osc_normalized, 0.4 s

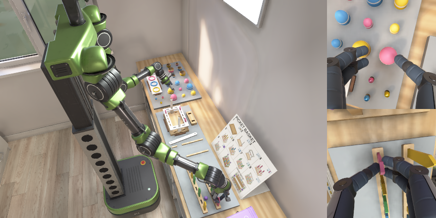R 516 -582 868, -11 -14 -98, -99 1 11, 1, tips 0 -10 145, 12 9 146, -12 8 147. L 530 366 905, 45 18 -87, 16 -98 -13, 43, tips 0 31 145, 12 -30 146, -12 -29 146. Base. Camera 178 -983 2070, 13 69 -71, 96 -26 -7

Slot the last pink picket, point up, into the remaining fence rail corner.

[0.004, 0.005, 0.267, 0.000, 0.000, 0.000, 1.00, 0.000, 0.000, 0.000, 0.000, 0.000, 0.000, 0.000, 0.000, 0.000, 0.000, 0.000, 0.000, 0.000, 0.000, 0.000, 0.31, 0.000, 0.000, 0.000, 0.000, 0.000, 0.000, 0.000, 0.000, 0.000, 0.000, 0.000, 0.000]
